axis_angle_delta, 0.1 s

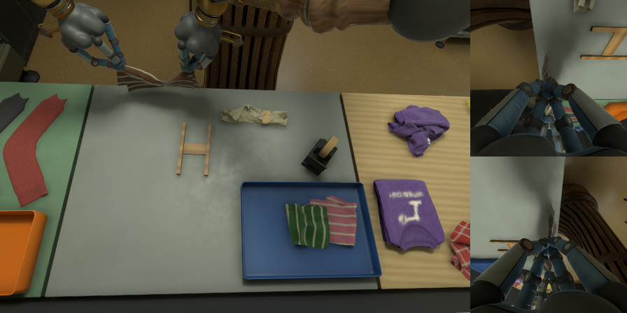R 262 -430 169, 1 35 -94, -70 67 25, 0, tips 0 -9 180, 11 1 182, 1 9 183, -9 0 183. L 262 -214 170, 0 -34 -94, 72 66 -24, 0, tips 0 9 181, 13 -1 182, 1 -7 183, -9 0 184. Base. Camera 824 -112 800, -37 7 -93, 1 100 7

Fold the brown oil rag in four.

right position: -0.7 0.1 -0.7; thumb: 0.0 2.7 -1.8; index: -4.2 -0.1 -3.2; middle: 0.0 -4.4 -3.1; ring: 4.3 0.0 -3.1
left position: -0.7 0.1 -0.8; thumb: 0.0 -2.9 -2.0; index: -4.2 0.1 -3.1; middle: -0.1 4.4 -3.1; ring: 4.6 0.0 -3.2
base: 0.0 0.0 0.0
